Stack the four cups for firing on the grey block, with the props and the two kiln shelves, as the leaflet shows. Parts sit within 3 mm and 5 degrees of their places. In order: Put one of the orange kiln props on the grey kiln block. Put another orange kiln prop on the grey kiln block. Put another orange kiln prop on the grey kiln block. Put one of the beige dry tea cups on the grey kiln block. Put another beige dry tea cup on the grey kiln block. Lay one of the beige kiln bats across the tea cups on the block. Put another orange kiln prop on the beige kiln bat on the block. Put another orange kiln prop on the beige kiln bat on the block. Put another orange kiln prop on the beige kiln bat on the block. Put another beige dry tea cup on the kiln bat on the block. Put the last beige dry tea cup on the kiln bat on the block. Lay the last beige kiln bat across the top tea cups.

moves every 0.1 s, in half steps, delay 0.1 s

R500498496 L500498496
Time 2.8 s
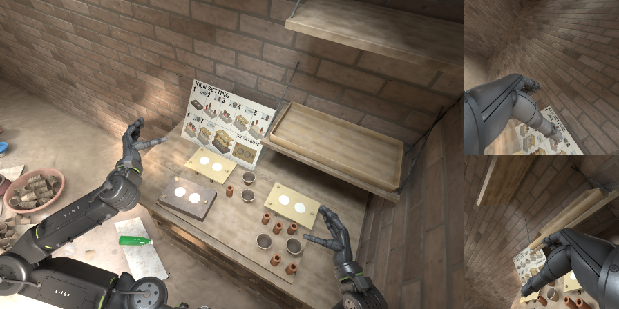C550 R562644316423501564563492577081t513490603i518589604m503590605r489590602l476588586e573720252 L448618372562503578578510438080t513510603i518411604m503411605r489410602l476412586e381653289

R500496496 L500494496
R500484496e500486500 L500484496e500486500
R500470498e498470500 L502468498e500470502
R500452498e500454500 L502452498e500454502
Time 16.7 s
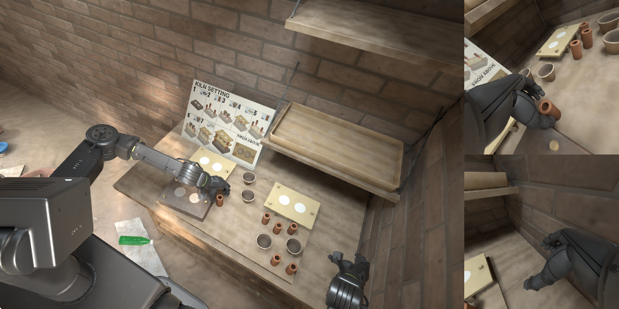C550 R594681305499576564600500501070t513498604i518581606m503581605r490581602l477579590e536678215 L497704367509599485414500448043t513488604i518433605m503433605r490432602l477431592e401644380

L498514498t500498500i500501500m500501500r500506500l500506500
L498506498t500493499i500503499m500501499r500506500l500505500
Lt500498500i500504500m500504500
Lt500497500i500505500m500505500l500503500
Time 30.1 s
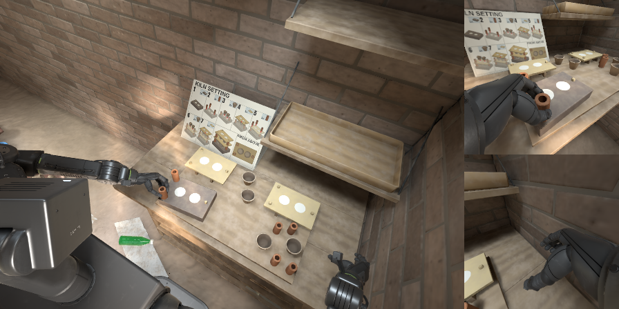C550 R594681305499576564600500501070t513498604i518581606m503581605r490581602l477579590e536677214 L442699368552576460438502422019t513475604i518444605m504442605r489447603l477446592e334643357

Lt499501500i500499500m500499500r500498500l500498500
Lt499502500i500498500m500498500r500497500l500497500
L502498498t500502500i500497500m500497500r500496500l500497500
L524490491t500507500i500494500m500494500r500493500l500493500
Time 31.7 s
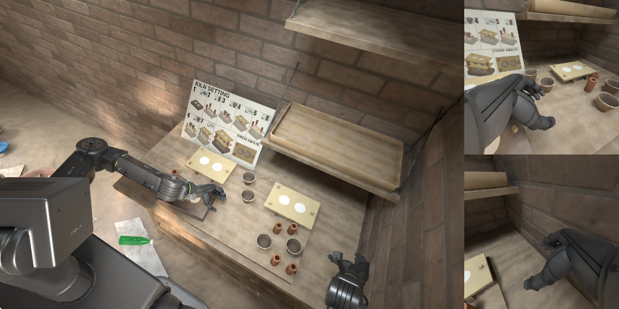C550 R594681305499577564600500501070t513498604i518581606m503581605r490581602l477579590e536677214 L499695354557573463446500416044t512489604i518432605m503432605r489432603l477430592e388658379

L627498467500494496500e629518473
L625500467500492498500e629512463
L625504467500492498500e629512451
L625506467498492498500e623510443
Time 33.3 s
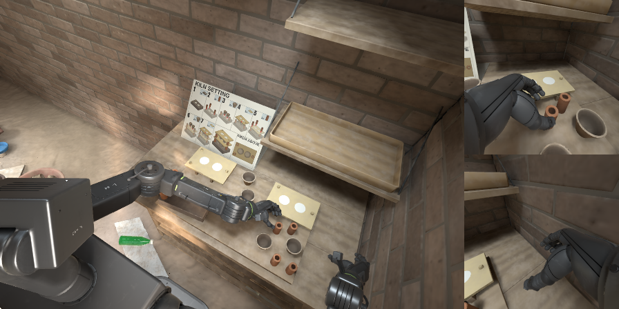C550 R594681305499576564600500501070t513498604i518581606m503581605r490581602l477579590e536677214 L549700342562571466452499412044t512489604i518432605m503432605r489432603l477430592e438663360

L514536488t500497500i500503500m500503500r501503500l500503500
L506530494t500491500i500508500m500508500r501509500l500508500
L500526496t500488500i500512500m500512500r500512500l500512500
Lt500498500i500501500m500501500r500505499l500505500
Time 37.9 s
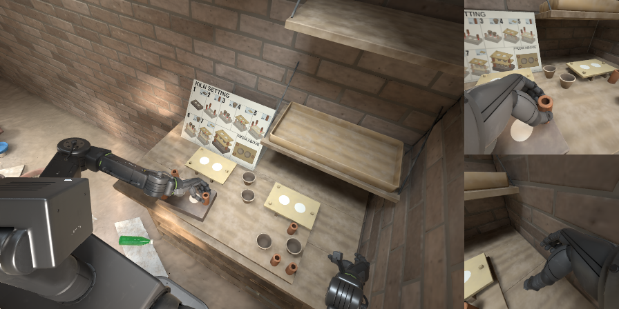C550 R594681305499576564600500501070t513498604i518581606m503581605r490581602l477579590e536677214 L483697364558576470453501412025t513479605i517441605m503442605r490447602l477445592e374657377

L504448504t500502500i500499500m500499500l500495500
L522436519502504502500t500506500i500495500m500495500r500490500l500490500e524452513
L543442535504508506500t500510500i500491500m500491500r500489500l500487500e542446517
L567468552504510508500t500515500i500485500m500485500r500487501l500484498e562454516
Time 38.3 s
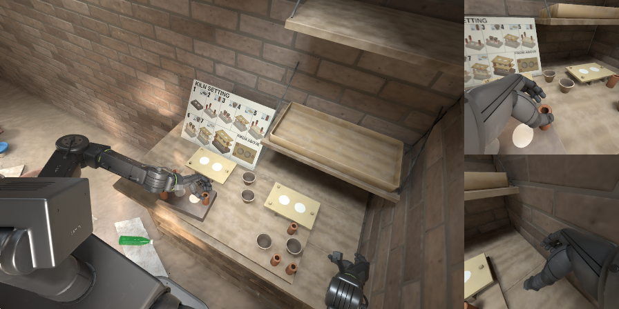C550 R594681305499576564600500501070t513498604i518581606m503581605r490581602l477579590e536677214 L484691365558576470453501412033t513483605i518438606m503438606r489439602l477437592e375653378

L580494564504510508500t500516500i500484500m500484500r500485500l500486497e574468512
L586514570506510508500i500490500r500487500
L586524572506510508500r500492499
L586530572506510508500
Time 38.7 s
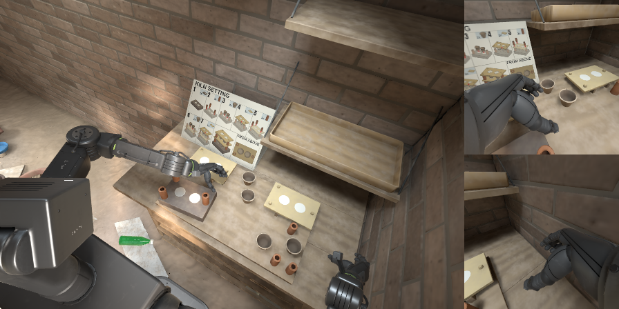C550 R594681305499577564600500501070t513498604i518581606m503581605r490581602l477579590e536677214 L498688375551580468447500415068t512501605i518420606m503420606r489422603l476419589e388646381

L586532572506510508500
L586534570506510508500e604500481
L582534568506508508500e609504475
L569530556506506506500e597510472
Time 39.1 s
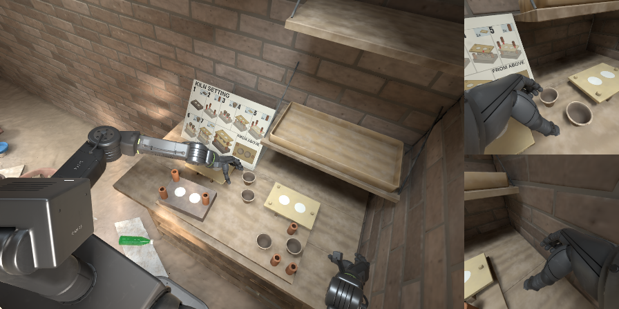C550 R594681305499577564600500501070t513498604i518581606m503581605r490581602l477579590e536677214 L513694388544583467441499420071t512503605i518419606m503419606r489418602l476418589e405645380

L551524545506504504500
L529512525
L510506512
hold
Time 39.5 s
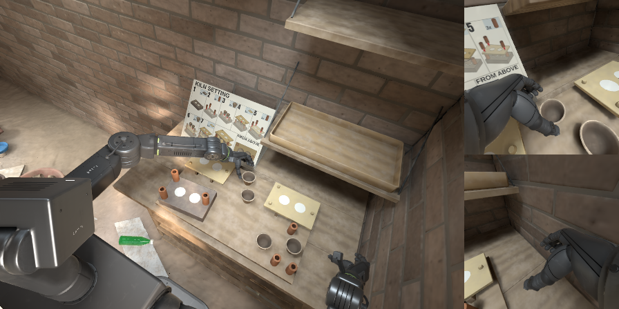C550 R594681305499577564600500501070t513498604i518581606m503581605r490581602l477579590e536677214 L524698397540586467438499422071t512503605i518419606m503419606r489418602l476418589e419647375

hold
hold
L506518492
L514536486500502500500
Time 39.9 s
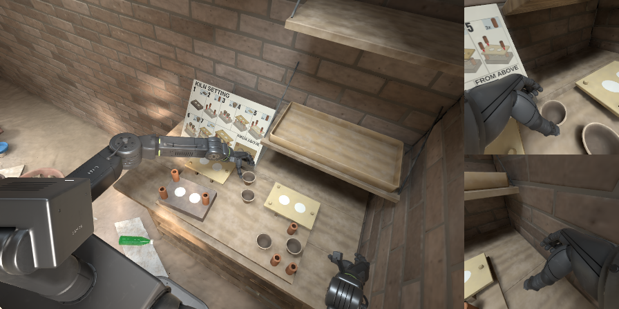C550 R594681305499576564600500501070t513498604i518581606m503581605r490581602l477579590e536677214 L524699397540586468438500422071t512503605i518419606m503419606r489418602l476418589e420647375

L516546484
L510542488t500498500i500501500m501502500r500503500l500502501
L504532494t500492500i500507500m501508500r500509500l501507503
L500526498t500489500i500510500m500511500r500512500l501511502
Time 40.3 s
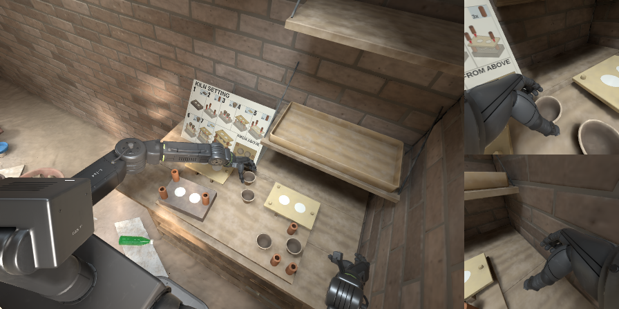C550 R594681305499576564600500501070t513498604i518581606m503581605r490581602l477579590e536677214 L527706395540586467437500422070t512502605i518419606m503419606r489419602l476419589e423652373

L498516498t500490500i500510500m500510500r500505500l500506502
Lt500497500i500499500m500500499r500503500l500503500
Lt500493500i500502500m500502500r500502500l500501500
Lt500493500r500505500l500504500
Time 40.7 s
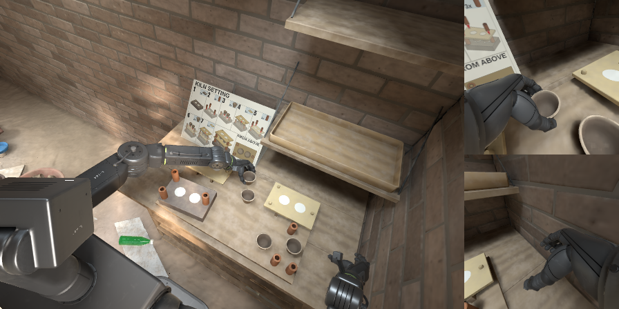C550 R594681305499576564600500501070t513498604i518581606m503581605r490581602l477579590e536677214 L527709395540586467437500422050t513492605i518429606m503429605r489428602l477427592e424654372

Lm500503500r500502500l500501500
Lt500494499i500504499m500502499r500504500l500503500
Lm500502499
L496492498t501493499i500505500m500503500r500503500l500503500
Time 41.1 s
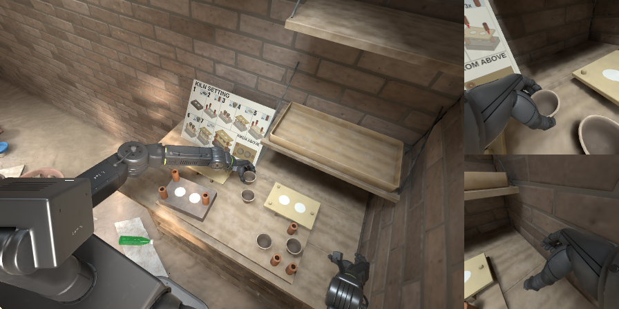C550 R594681305499576564600500501070t513498604i518581606m503581605r490581602l477579590e536677214 L527709395540586467437500422047t512490605i518429606m503430605r489432602l477430592e424654372

L486468496i500505500m500504500r500503500l500503500
L470440493502504500500e467458525
L442426485502518500500t500495500i500504500m500503500
L415428478500532500500t500496500i500503500m500502500
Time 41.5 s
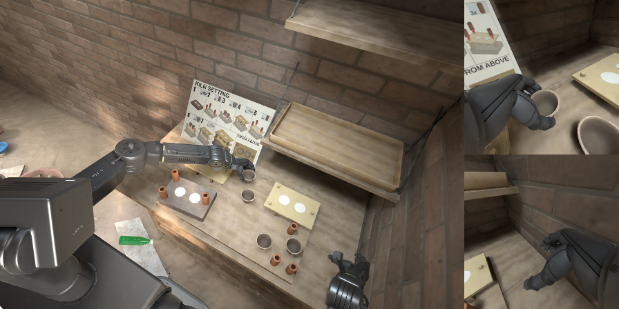C550 R594681305499576564600500501070t513498604i518581606m503581605r490581602l477579590e536677214 L526705394540586468437500422046t513490604i518429605m503431605r489436602l477434592e421651374

L395442473500542500500t500497500i500502500m500501500
L385456469500546500500t500497500
L381470467500548500500
L379482465498548502500t500497500
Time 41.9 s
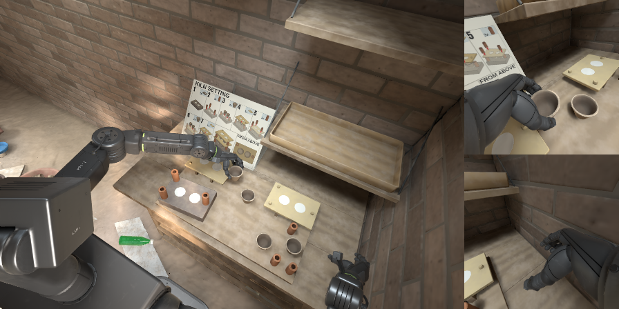C550 R594681305499576564600500501070t513498604i518581606m503581605r490581602l477579590e536677214 L506694389531586460420501440047t513491605i518430605m503431605r489436602l477435592e398646381

L379488467498548502500
L377494467498548502500t500496500e406518494
L377500467498550500500t501495500e412514490
L377506465498548500500
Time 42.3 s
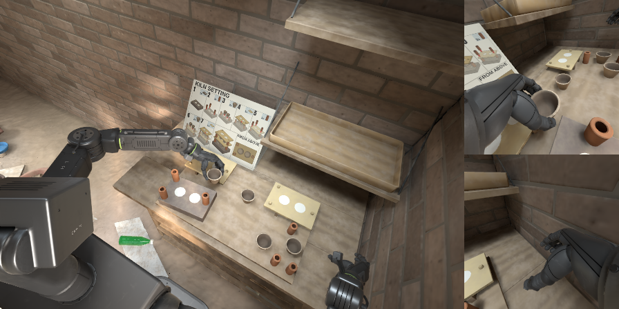C550 R594681305499576564600500501070t513498604i518581606m503581605r490581602l477579590e536677214 L488692384519587454408500462047t512491605i518430605m503431605r489436602l477435592e384648380

L379510465500548500500
L383516467500544502500t500496500
L403522472498534502500
L425522480498520502500
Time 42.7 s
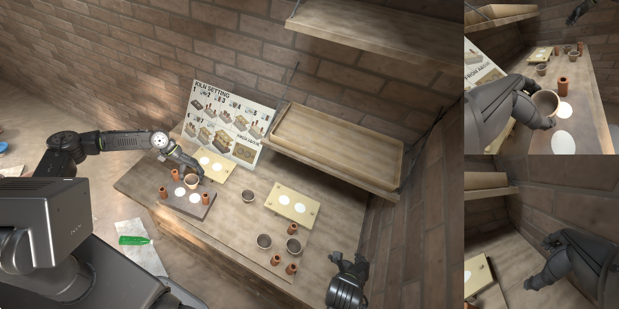C550 R594681305499576564600500501070t513498604i518581606m503581605r490581602l477579590e536677214 L466694378506587451401501489047t513490605i518429605m503431605r489436602l477435592e369650377

L456516487
hold
L494502498
hold
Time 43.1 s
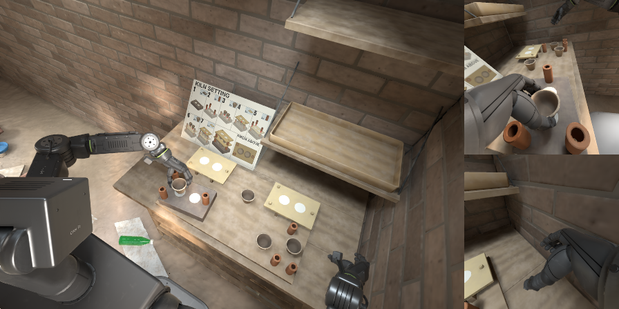C550 R594681305499576564600500501070t513498604i518581606m503581605r490581602l477579590e536677214 L456697375501587450400500498047t513490605i518429605m503431605r489436602l477435592e363652375

hold
L496502498
L494506498
L494508498
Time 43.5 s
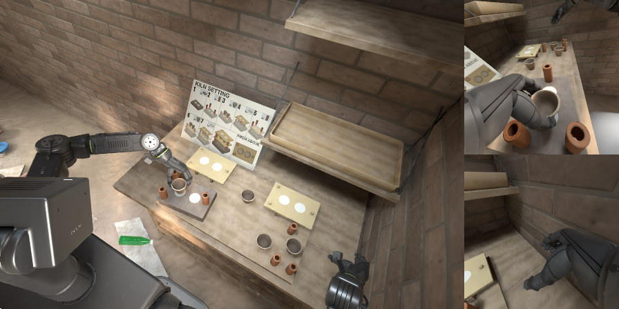C550 R594681305499576564600500501070t513498604i518581606m503581605r490581602l477579590e536677214 L456697375501587450400500498047t513490605i518429605m503431605r489436602l477435592e363652375

L496508500
L496506500
hold
L498500498
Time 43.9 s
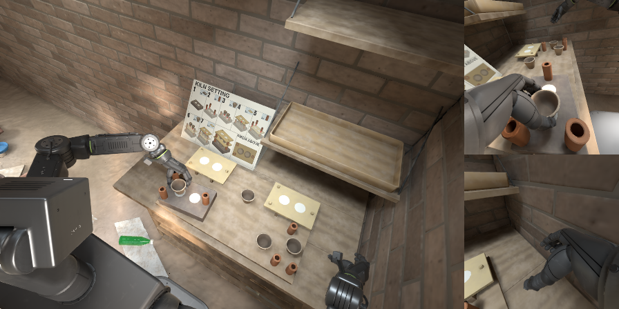C550 R594681305499576564600500501070t513498604i518581606m503581605r490581602l477579590e536677214 L456699375501587450400500498047t513490605i518429605m503431605r489436602l477435592e362652375

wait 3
Lt500497500
L498498498t500499500i500501500m500501500
Lt500501500i500499500m500499500r500499500l500499500
Lt500501500i500498500m500498500r500498500l500498500
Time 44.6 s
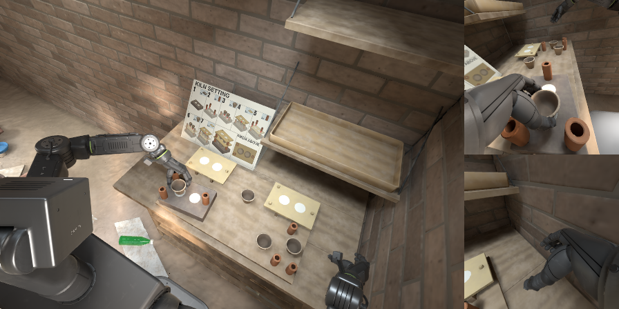C550 R594681305499576564600500501070t513498604i518581606m503581605r490581602l477579590e536677214 L456699375501587450400500498048t513491605i518429605m503431605r489436602l477435592e362653375

Lt500502500i500497500m500497500r500497500l500497500
L498498500t500503500i500497500m500497500r500497500l500497500
Lt500506500i500495500m500494500r500493500l500494500
L500494500t500508500i500493500m500492500r500486500l500488498
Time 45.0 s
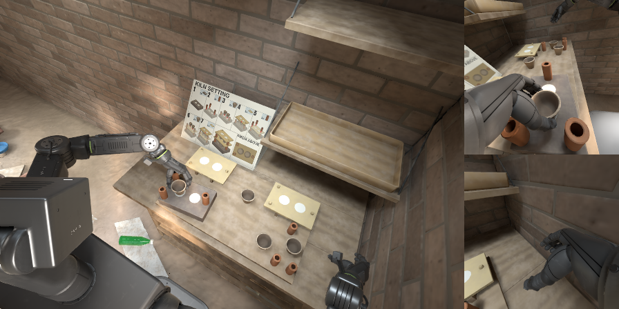C550 R594681305499576564600500501070t513498604i518581606m503581605r490581602l477579590e536677214 L456699375501587450400500498055t513494605i518425605m503427605r489432602l477430592e362652375

L508470498i500495500
L520446498500496498500t500503500i500499500m500497500r500493500l500495498
L542434497500484498500t500503500i500498500m500497500r500496500l500497499e518470512
L562440496500470498500
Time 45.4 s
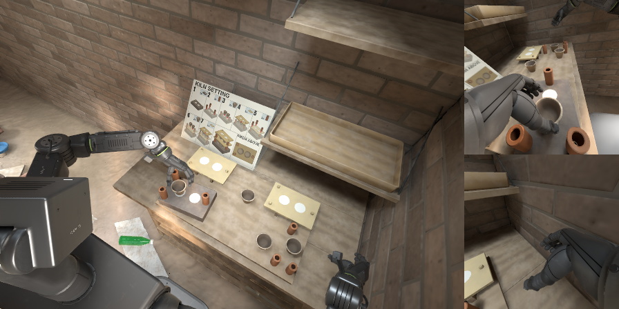C550 R594681305499576564600500501070t513498604i518581606m503581605r490581602l477579590e536677214 L458693375502587450400500496067t513500605i518421605m503421605r489420602l477421590e363651375

L580454496498462500500
L588468498498458500500l500499500
L594480498500458498500
L596490496500456498500
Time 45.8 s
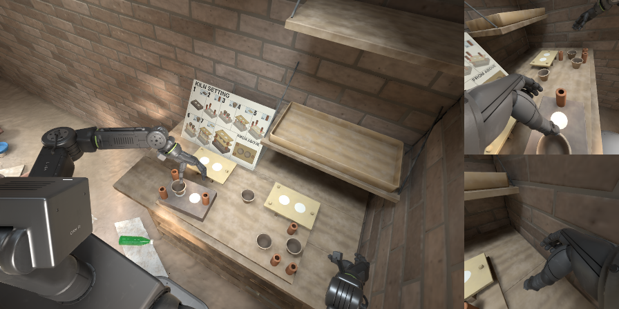C550 R594681305499577564600500501070t513498604i518581606m503581605r490581602l477579590e536677214 L473685375513586451404499474071t513502605i518419605m503419606r489418602l477419589e370646378

L596498496500456496500e572476514
L596504496500456498500
L596508496500456498500
L596512496500456498500
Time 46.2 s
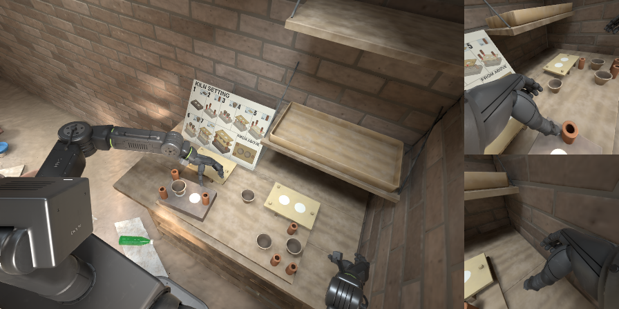C550 R594681305499577564600500501070t513498604i518581606m503581605r490581602l477579590e536677214 L491685375525586456414500449071t513502605i518419605m503419606r489418602l477419589e382642381

L594518496500456498500
L594526496502458498500
L594534498502464498500
L594542498502470498500
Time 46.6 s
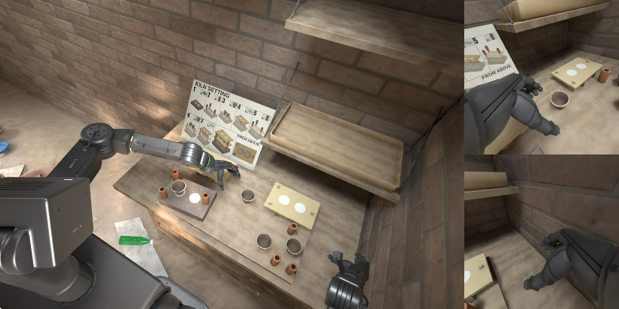C550 R594681305499577564600500501070t513498604i518581606m503581605r490581602l477579590e536677214 L508689375536586463429499429071t513502605i518419605m503419606r489418602l477419589e398643381

L576546496
L554548497502490498500e559530479
L526534499
hold
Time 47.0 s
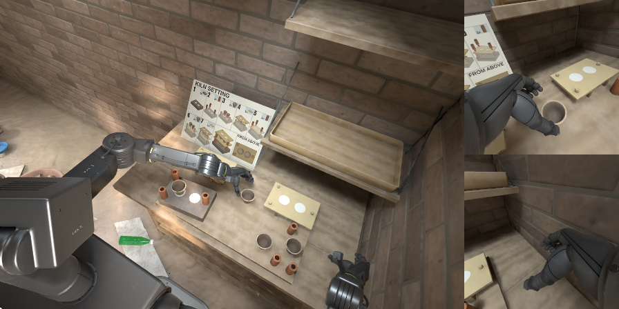C550 R594681305499577564600500501070t513498604i518581606m503581605r490581602l477579590e536677214 L522697374540586467437500422071t513502605i518419605m503419606r489418602l477419589e413649377

hold
hold
L498500498
hold
hold
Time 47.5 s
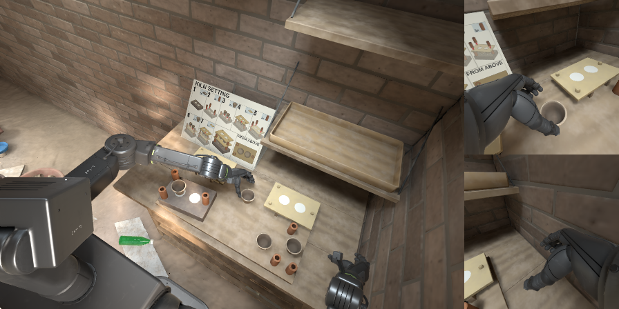C550 R594681305499576564600500501070t513498604i518581606m503581605r490581602l477579590e536677214 L523698374540586468437501422071t513502605i518419605m503419606r489418602l477419589e415650376

L506518494
L514536488498500500500
L514546486
L510542490t500499500i500503500m500502500r500502500l500503501
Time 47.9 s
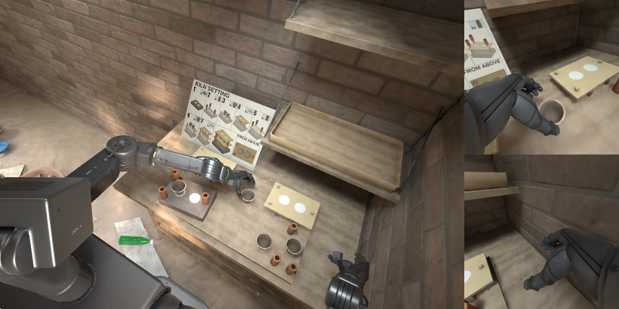C550 R594681305499576564600500501070t513498604i518581606m503581605r490581602l477579590e536677214 L524701374540586468437500422071t513502605i518419605m503419606r489418602l477419589e416652375

L502534494t500493500i500509500m500508500r500508500l500508502
L500526496t500490500i500512500m500512500r500511500l500505502
L498516498t500490500i500505500r500510500l499505500
Lt500498500i500505500r500505500
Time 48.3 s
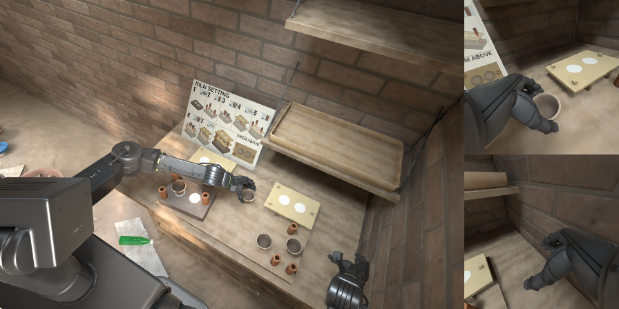C550 R594681305499576564600500501070t513498604i518581606m503581605r490581602l477579590e536677214 L525708372540585467437500422057t513497605i518427605m503426606r489425602l478428592e418657374

Lt500498500r500502500
Lt500498500
Li499500500
Lt500500499i500502500m500501500r500504500l500503500
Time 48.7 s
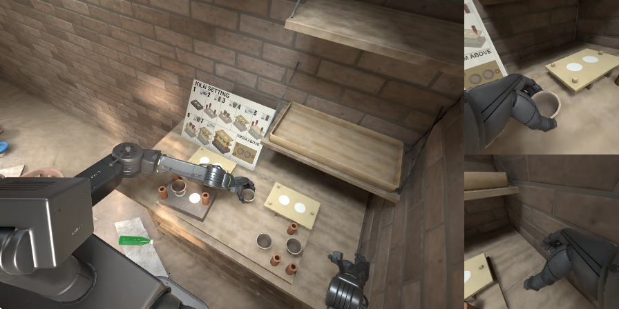C550 R594681305499576564600500501070t513498604i518581606m503581605r490581602l477579590e536677214 L525709372540585467437500422049t513493605i518430605m503431606r489430602l477430591e418657373

Lt500496500i500504500m500503500r500506500l500505500
L496494500t500495500i500505500
L484472498t500493500i500506500m500504500r500505500l500504500e488480510
L468446497m500503499e474466519
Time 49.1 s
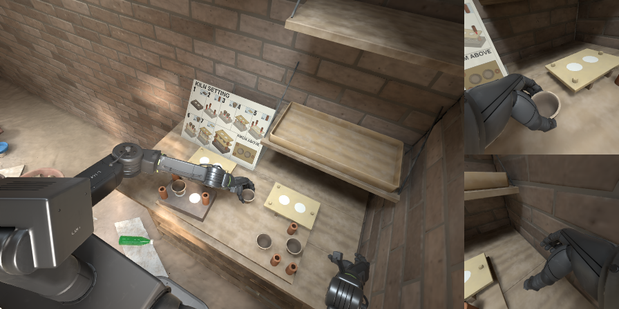C550 R594681305499576564600500501070t513498604i518581606m503581605r490581602l477579590e536677214 L525709372540586467437500422048t512492605i518431605m503432606r489435602l477434591e418657373

L442426495t501493499m500503499l500502500e443454529
L418418494
L400416492500500502500t501493500
L394416491t500495500i500504500
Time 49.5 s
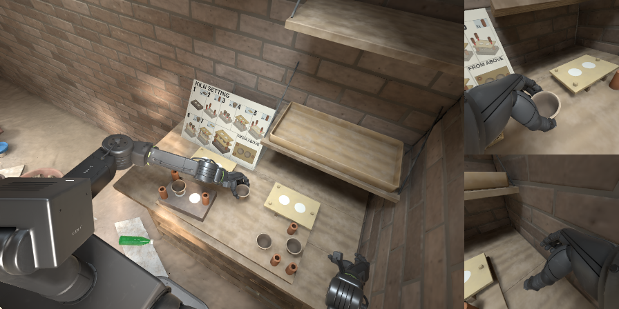C550 R594681305499576564600500501070t513498604i518581606m503581605r490581602l477579590e536677214 L517698372541586468438500422047t513492604i518432606m503433605r489438602l477436591e409651378

L394420491t500496500i500503500m500502500
L394422491t500497500i500502500m500501500e402452508
L392424491500502502500t500498500e398450503
Re502498504 L390426491e394452495
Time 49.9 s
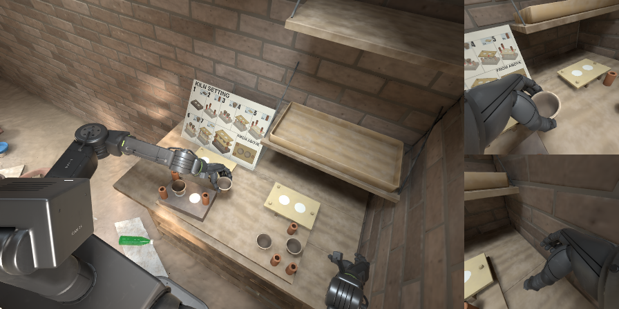C550 R594681305499576564600500501070t513498604i518581606m503581605r490581602l477579590e536677214 L498684370540586469438500421048t513493604i518432606m503433605r489438602l477436591e391643381

L390436491e390464487
L394454491t501496500e395474479
Re502500502 L416502492t501495500
L442552493t501494500i500503499l500501500
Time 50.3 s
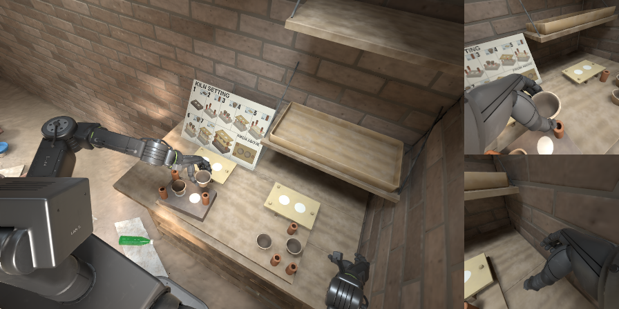C550 R594681305499576564600500501070t513498604i518581606m503581605r490581602l477579590e536678214 L479673369540586469438501421048t513493604i518432606m503433605r489438602l477436591e372636379

L468594497t500495500
L484614498t500496500
L494604498500500502500t500497500
L496582496i500502500
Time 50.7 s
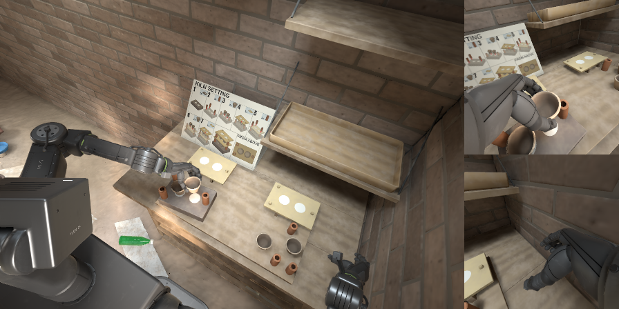C550 R594681305499576564600500501070t513498604i518581606m503581605r490581602l477579590e536677214 L472686368540586468438500422048t513493604i518432605m503433605r489438602l477437591e365642377

L498548496t500498500
L498522498
Lt500497500
Lt500496500
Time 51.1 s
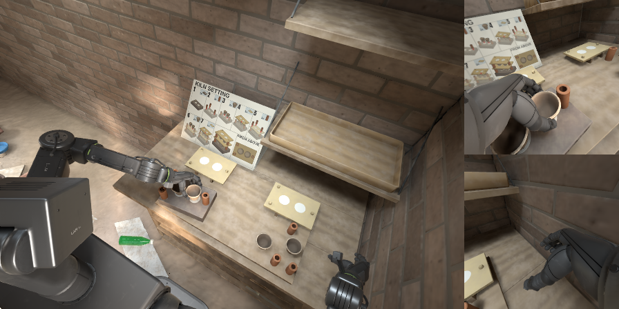C550 R594681305499576564600500501070t513498604i518581606m503581605r490581602l477579590e536677214 L472697368539586468438500422048t513493604i518432605m503433605r489438602l477437591e366648377

Li500503500
hold
L496502498
L496506498
L496508500
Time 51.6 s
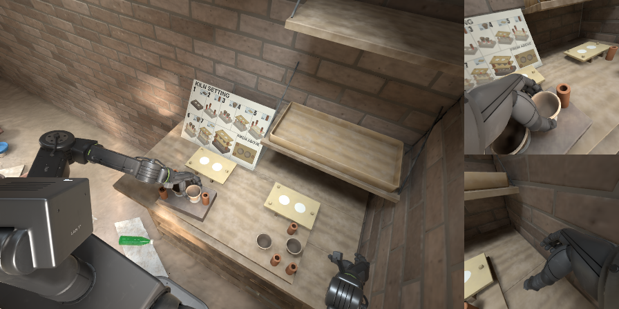C550 R594681305499576564600500501070t513498604i518581606m503581605r490581602l477579590e536677214 L472697368539586468438500422048t513493604i518432605m503433605r489438602l477437591e366649377

L498508500
L498506500t500497500
hold
hold
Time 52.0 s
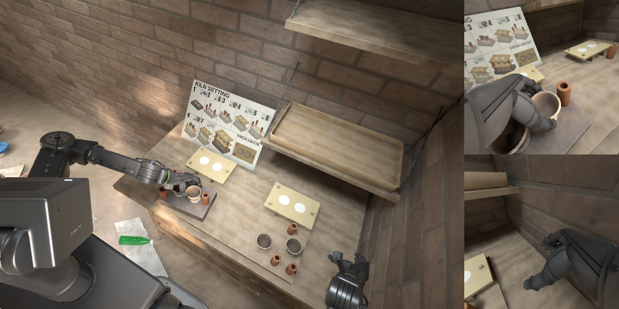C550 R594681305499576564600500501070t513498604i518581606m503581605r490581602l477579590e536677214 L472699368539586468438499422048t513493604i518432605m503433605r489438602l477437591e366650377

hold
L498498498t500498500i500502500
L498496498t500499500i500501500
Lt500501500i500499500m500499500r500499500l500499500
Lt500501500i500498500m500498500r500498500l500498500
Lt500502500i500498500m500497500r500497500l500497500
Lt500503500i500497500m500497500r500497500l500497500
